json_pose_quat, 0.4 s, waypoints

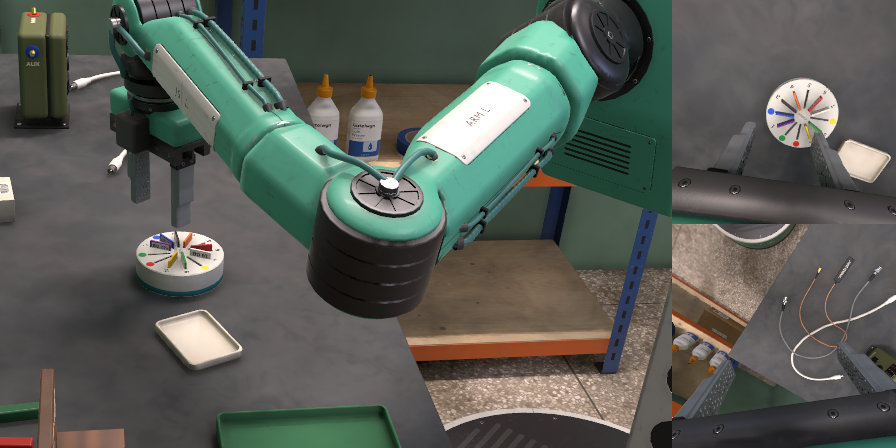R 573 75 1106, 0 0 -100, 0 100 0, 110. L 392 519 884, -1 -3 -100, -98 18 1, 60. Camera -323 1339 1462, 45 -75 -48, -83 -55 9
{"right": {"position": [0.573, 0.075, 1.106], "rotation": [0.001, 0.000, -1.000, 0.001], "gripper": 0.110}, "left": {"position": [0.392, 0.519, 0.884], "rotation": [0.016, 0.641, -0.767, 0.009], "gripper": 0.060}}

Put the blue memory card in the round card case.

{"right": {"rotation": [0.000, 0.000, -1.000, 0.001]}, "left": {"position": [0.393, 0.519, 0.964], "gripper": 0.080}}
